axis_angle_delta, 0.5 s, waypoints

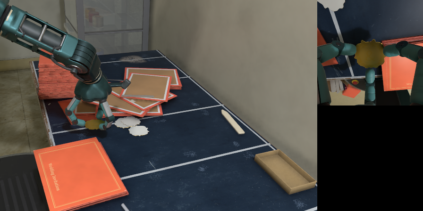R 258 16 452, 0 0 -100, -67 -75 0, 52, tips 0 -35 141, 29 17 138, -29 17 138. Camera -8 -776 972, 45 75 -48, 87 -49 6

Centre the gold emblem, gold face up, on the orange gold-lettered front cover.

position: -7.0 -10.2 -0.1; rotation: -0.86 0.50 -0.03 0.3; gripper: 3.7; thumb: 0.0 0.4 -0.2; index: -0.4 -0.2 -0.2; middle: 0.5 -0.3 -0.2
